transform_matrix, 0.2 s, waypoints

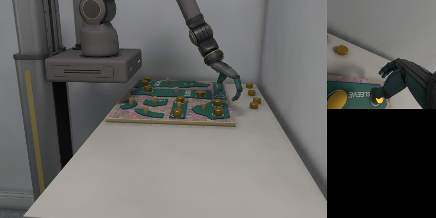R 507 -110 70, 0 0 -100, 82 -58 0, 39, tips 12 14 104, 17 65 105, 3 65 105. Base. Camera 416 -1176 365, -11 95 -31, 99 11 0
matrix: 0.579 0.815 -0.003 0.507 0.815 -0.579 -0.003 -0.110 -0.005 0.000 -1.000 0.070; gripper: 0.039; thumb: 0.012 0.014 0.104; index: 0.017 0.065 0.105; middle: 0.003 0.065 0.105
base: 0.000 0.000 0.000

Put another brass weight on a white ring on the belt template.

matrix: 0.468 0.884 -0.002 0.554 0.884 -0.468 -0.004 -0.062 -0.005 0.000 -1.000 0.072
